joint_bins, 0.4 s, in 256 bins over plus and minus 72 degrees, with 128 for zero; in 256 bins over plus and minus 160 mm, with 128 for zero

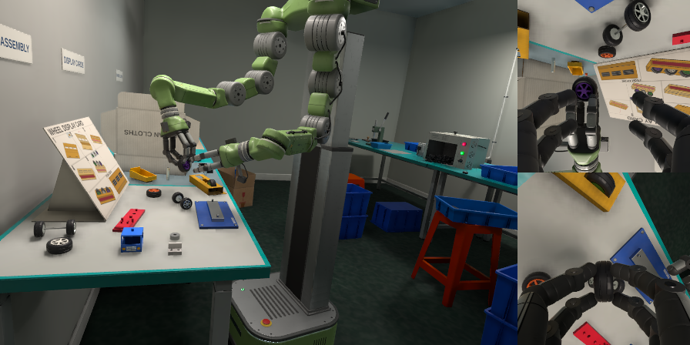R joints -21 18 39 38 156 128 29, 507 56 935, -24 29 -93, -60 71 38, 13, tips 19 -14 145, 18 15 145, -18 16 145, -18 -15 146. L joints 33 -23 26 88 100 -102 -145, 467 165 950, 58 -72 -37, 78 63 -1, 60, tips 18 38 147, 18 -38 147, -18 -38 147, -18 38 147. Torso joints 811. Base. Camera 758 1130 1159, -44 -87 -22, -90 43 9

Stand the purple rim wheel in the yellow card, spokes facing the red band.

129 128 128 128 128 128 127 0 128 127 129 128 129 129 128 129 128 128 127 128 127 128 128 128 127 129 128 122 128 128 128 128 128 128 128 128 128 128 128 128 128 138 189 110
